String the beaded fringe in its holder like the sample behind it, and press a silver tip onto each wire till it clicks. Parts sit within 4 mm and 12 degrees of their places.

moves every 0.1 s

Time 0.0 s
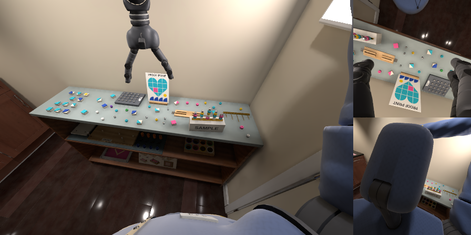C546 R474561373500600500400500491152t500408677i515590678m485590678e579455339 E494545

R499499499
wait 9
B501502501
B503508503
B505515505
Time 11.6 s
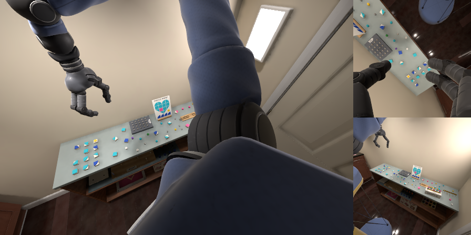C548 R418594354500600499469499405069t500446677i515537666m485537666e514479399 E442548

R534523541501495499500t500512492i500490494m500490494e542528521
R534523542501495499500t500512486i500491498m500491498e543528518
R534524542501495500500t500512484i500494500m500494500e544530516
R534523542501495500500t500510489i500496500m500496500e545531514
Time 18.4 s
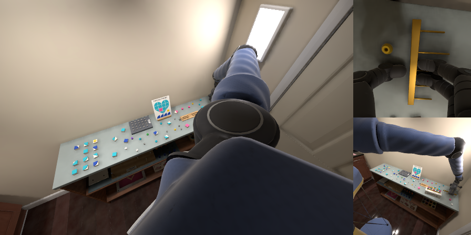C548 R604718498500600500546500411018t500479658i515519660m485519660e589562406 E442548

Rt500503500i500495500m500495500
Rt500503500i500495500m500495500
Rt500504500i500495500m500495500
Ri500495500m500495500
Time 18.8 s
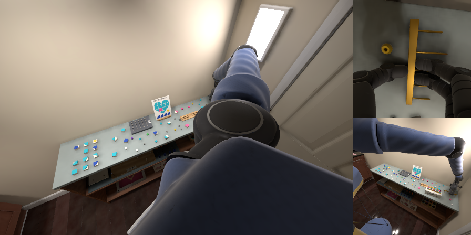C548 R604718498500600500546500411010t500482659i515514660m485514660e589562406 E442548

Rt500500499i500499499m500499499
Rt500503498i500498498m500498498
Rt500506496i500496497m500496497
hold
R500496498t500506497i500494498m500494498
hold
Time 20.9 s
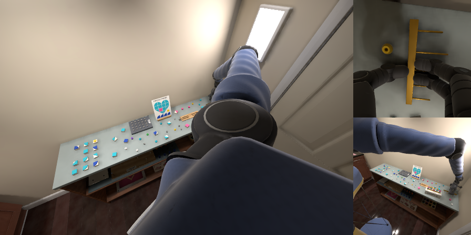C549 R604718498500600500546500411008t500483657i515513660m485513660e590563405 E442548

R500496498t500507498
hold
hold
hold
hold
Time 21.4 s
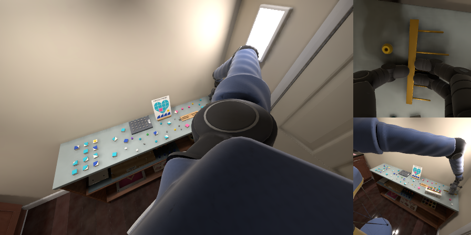C549 R604718498500600500546500411007t500483658i515513660m485513660e590563405 E442548

Re492511503
R500496498
hold
hold
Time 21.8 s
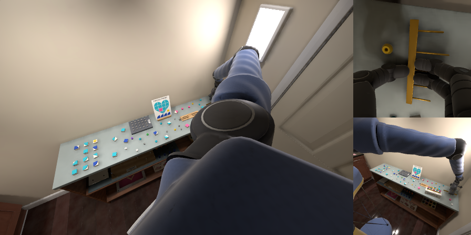C549 R604718498500600500546500411007t500484658i515513660m485513660e591563404 E442548

hold
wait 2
R499496497
R499495497
R499495497i500493497m500493497
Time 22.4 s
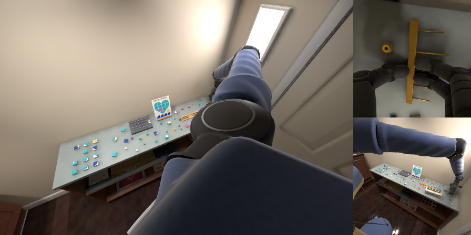C549 R603717497500600500546500411007t500484659i515513660m485513660e592562404 E442548

hold
hold
Rt500508495
hold
hold
R500496498
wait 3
R500496498
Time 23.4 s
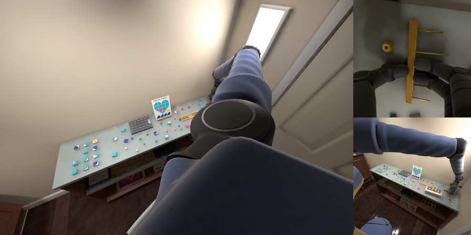C549 R603717497500600500546500411007t500483659i515512660m485512660e592562404 E442548

R500494498
R500493498
R500491498500501500500
R496485495500506500500
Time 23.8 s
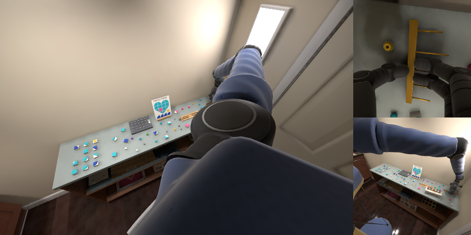C549 R603715497500600500545500410007t500483659i515512660m485512660e593561403 E442548

R491479492500513500500
R485479488501522500500
R480482484501528500500
R477486482500531500500
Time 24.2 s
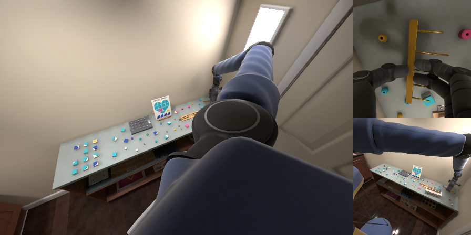C549 R597708493500600501517501401007t500483659i515512660m485512660e602557399 E442548

R476489481500533501500
R475490482500534501500
R475490482500534500500
R475490482500534500500
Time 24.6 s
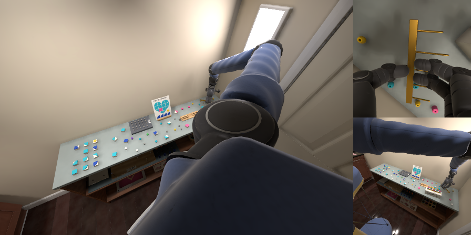C549 R584703485501600502460502408007t500483659i515512660m485512660e608554395 E442548

R475490482500534501500
R476490482500533501500
R476491482499534500500
R475493482499534500500
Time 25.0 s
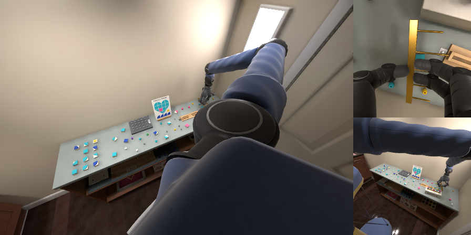C548 R573700478501600501420502440007t500483659i515512660m485512660e611553393 E442548

R474495482500534500500
R476497482500534500500
R476499482500534500500
R475501482500534500500
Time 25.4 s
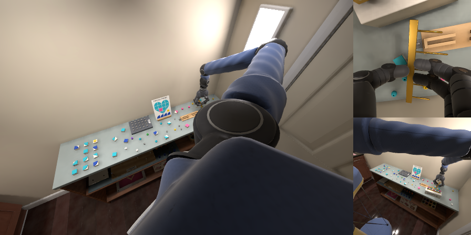C548 R562700471502600500401502488007t500483659i515512660m485512660e611553393 E442548

R475503483500533500500
R475504482500533500500
R476504482500534500500
R476503482499534500500
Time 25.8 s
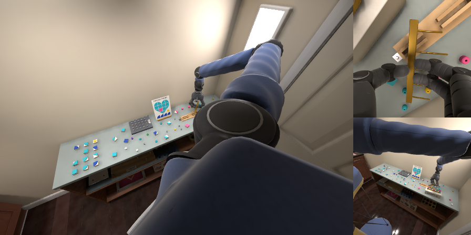C549 R552703464503600499408503538007t500483659i515512660m485512660e608554395 E442548

R476503482499534500500
R476504482500534500500
R477504483500533500500
R480504485500528500500
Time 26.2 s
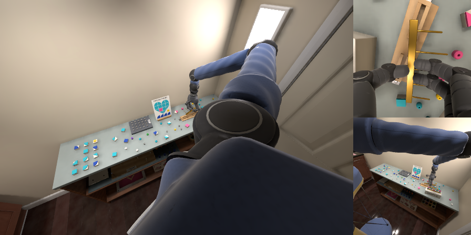C548 R541705457502600497437503578007t500483659i515512660m485512660e605555398 E442548

R483504488500523500500
R487503490500517500500
R492501493500512500500
R497499496
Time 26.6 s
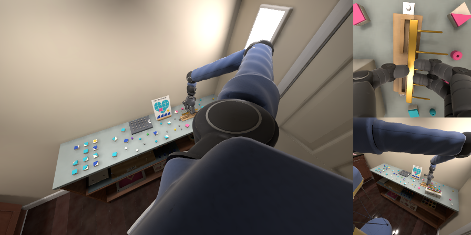C549 R536707454502600497457504590007t500483659i515512660m485512660e602555399 E442548

Rt500509494i500495498m500495498
R500498499500500501500
R500498499
hold
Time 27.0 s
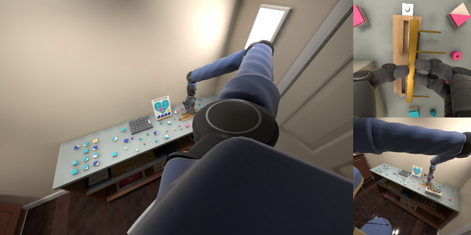C548 R536708454501600497457503590007t500484659i515513661m485513661e602555399 E442548

hold
hold
R501498499
hold
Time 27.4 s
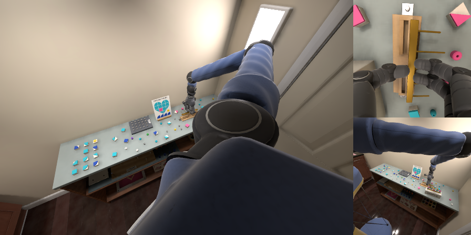C548 R536708454501600497457503590007t500484659i515513661m485513661e602555399 E442548

hold
R501498498
hold
hold
R501500496500501499500
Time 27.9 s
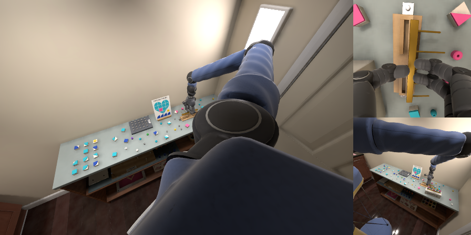C548 R536708454501600497457503590007t500484659i515513661m485513661e602555399 E442548

R502503493
R502505491
R503506492
R502505494
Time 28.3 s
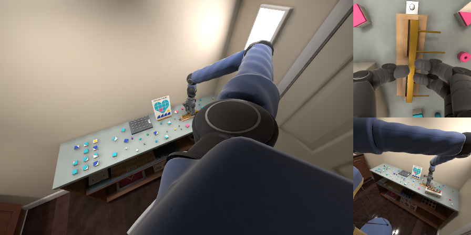C548 R537711451502600497458504591007t500484659i515513661m485513661e602556399 E442548

R501503497
R500501498
hold
R499499499
hold
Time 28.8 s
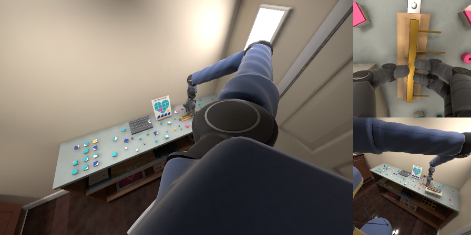C548 R537712451502600497458504591007t500484659i515513661m485513661e601556400 E442548

hold
hold
R499498499
hold
R499499499t500508495i500494497m500493497
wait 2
Rt500506496i500495497m500495497
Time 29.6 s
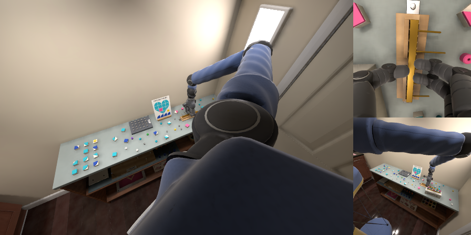C548 R537712451502600497458504591007t500484659i515513661m485513661e601556400 E442548

Rt500502499i500498499m500498499
Rt500499500i500501500m500501500
R500499498t500498500i500503500m500503500
Rt500496499i500504500m500504500
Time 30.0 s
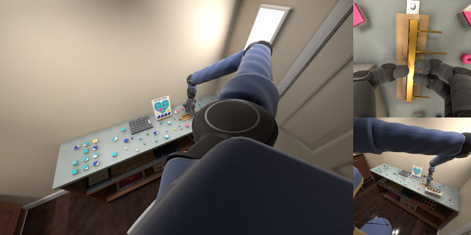C548 R537712451502600497458504591007t500483659i515513660m485513660e601556400 E442548

Rt500495500i500505500m500505500
Rt500497500i500505500m500505500
hold
hold
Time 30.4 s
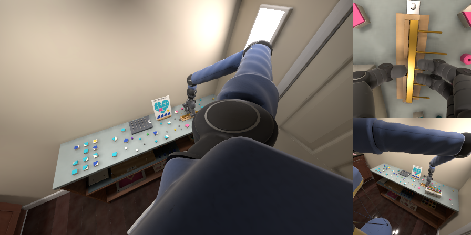C548 R537712451502600497458504591018t500478659i515519660m485519661e601556400 E442548

hold
Rt500501500
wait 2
R499494501501500501500t500492500i500508500m500508500
R498490504t500489500i500511500m500511500
R498492505501500501500
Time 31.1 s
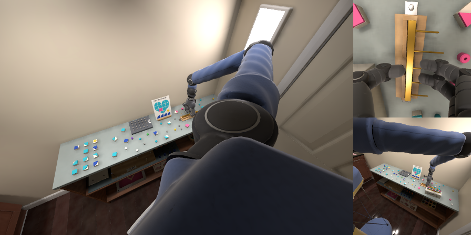C548 R536711452501600497458503591026t500475659i515523661m485523661e602556399 E442548

R498496505502500501500
R499499505
R499499504502500500500
R499500502
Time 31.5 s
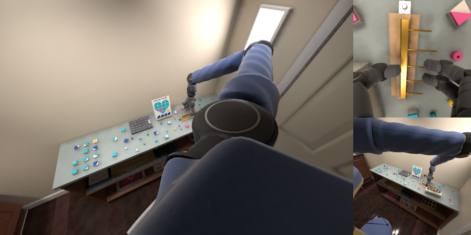C548 R536710455500600499458501591040t500468659i515530661m485530661e601556400 E442548

R499501500
R500502499
R501501498
R501500497
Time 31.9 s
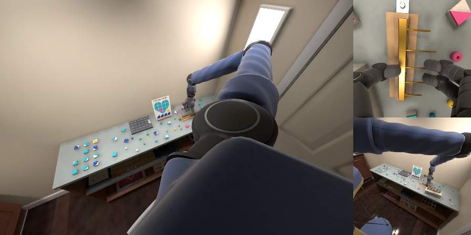C548 R535711455500600500458500591040t500468659i515530661m485530661e601556400 E442548

R501500497
R501501497
hold
R501500498
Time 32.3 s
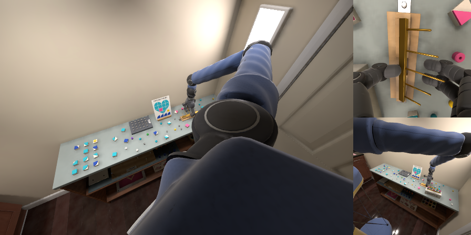C548 R535712455500600500458500591040t500468659i515530661m485530661e601556400 E442548

R501500498
hold
hold
hold
R504499500t500499500
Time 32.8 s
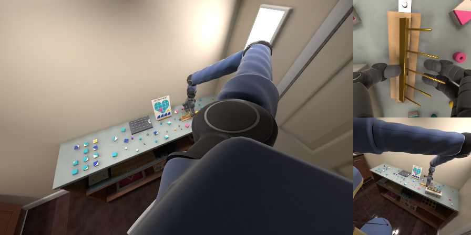C548 R536712455500600500458500591040t500468658i515530661m485530661e601556400 E442548

R508499502
R509498503
R508496502
R506493500
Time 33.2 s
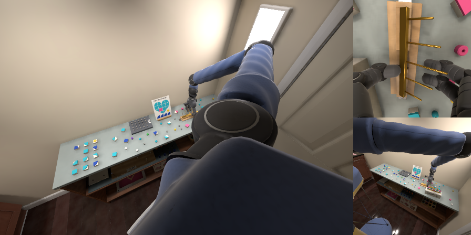C548 R539712456500600500458500591041t500467658i515530661m485530661e602555399 E442548

R503490497499500500500
R502488495t500501500e503501498
R502489494e503502497
R503490493499500500500e502502498
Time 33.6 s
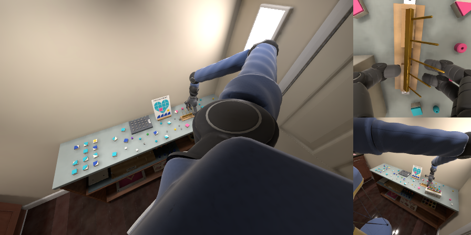C548 R540708454500600499458501591040t500468658i515530661m485530661e605555397 E442548

R503491492e502501499
R503492492499500499500e501501499
R503492492
R503492492499500499500
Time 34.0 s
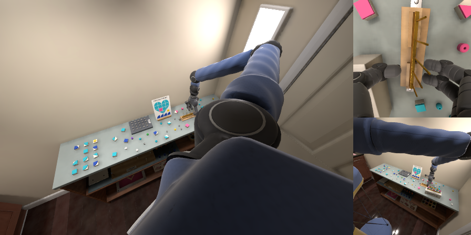C548 R542705451501600498458503591040t500468658i515531661m485530661e608555395 E442548

R503493492
R502496495
hold
hold
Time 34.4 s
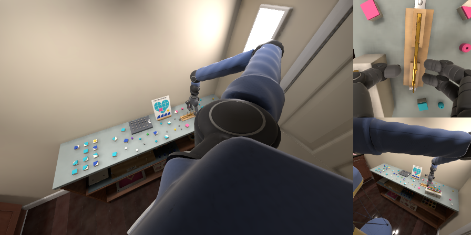C548 R542704450502600497458503591040t500468658i515531661m485530661e609554395 E442548

hold
hold
R500489501t500505500i500494499m500494499
R499480506
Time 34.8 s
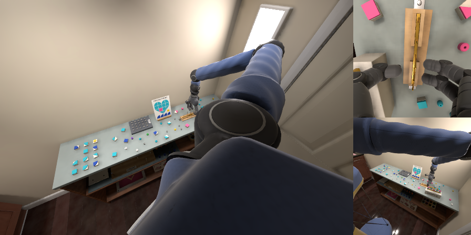C548 R542702450502600497458503591038t500469658i515529660m485529661e610554394 E442548

R497480521
R495487536501500501500t500503500i500497500m500497500
R493502544
R494515544502500500500t500499500i500499500m500499500
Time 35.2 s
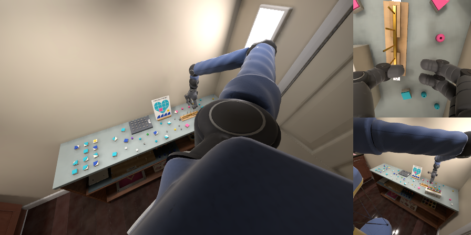C548 R540699468500600498458502591027t500474658i515524660m485524660e604555398 E442548

R494522536t500500499i500498499m500498499
R497523524502500500500t500499500i500499500m500499500
R499518513t500502500i500498500m500498500
R501511506t500501501i500500501m500501501
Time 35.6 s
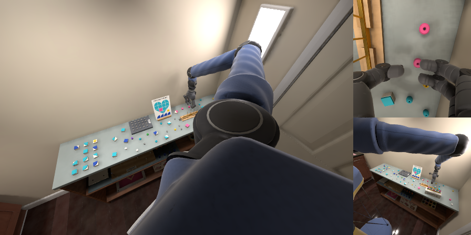C549 R539709477500600499458501591026t500474658i515523660m485522660e592558404 E442548

R500505501
Ri500501500m500501500
hold
hold
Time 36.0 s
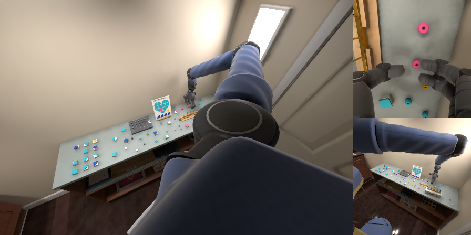C549 R539710478500600500458501591026t500475659i515523660m485523660e591558405 E442548

R499507501
R497515503
R497516502
R499512500
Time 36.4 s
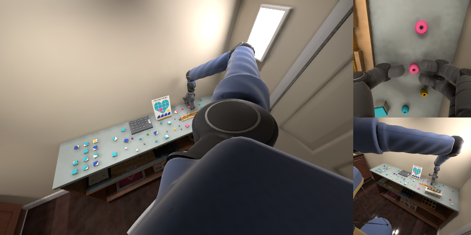C549 R538717479501600499458501591026t500475659i515523660m485523660e587560407 E442548

R500505498
R500499498
R501498498
hold
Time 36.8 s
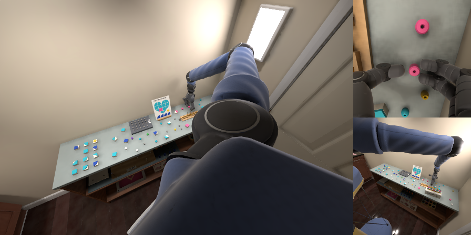C549 R538718479500600500458501591026t500475659i515523660m485523660e586561407 E442548

hold
hold
R499498499
hold
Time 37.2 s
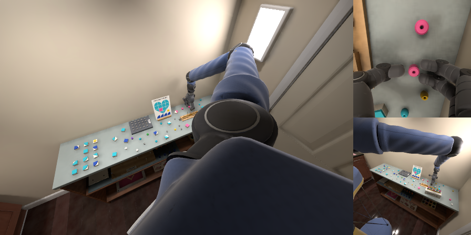C549 R538718479500600500458501591026t500475659i515523660m485523660e586561407 E442548

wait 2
Rt500506500i500495500m500495500
hold
Ri500495500m500495500
Rt500503500i500495500m500495500
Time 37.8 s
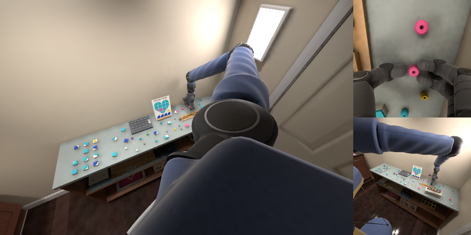C549 R538718479500600500458500591016t500480659i515519660m485519660e586561407 E442548

Rt500503500i500495500m500495500
Rt500503500i500495500m500495500
Rt500498500i500501500m500495500
Rt500500498i500499499m500499499
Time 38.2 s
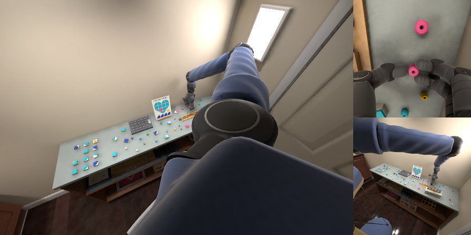C549 R538718479500600500458500591011t500481659i515515660m485514661e586561407 E442548

Rt500502498i500498499
Ri500499499m500501499
Ri500498500
Rm500499500
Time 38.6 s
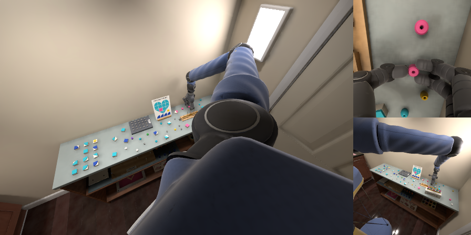C549 R538718479500600500458501591011t500482658i515515660m485515660e586561407 E442548

hold
Ri500498499
hold
hold
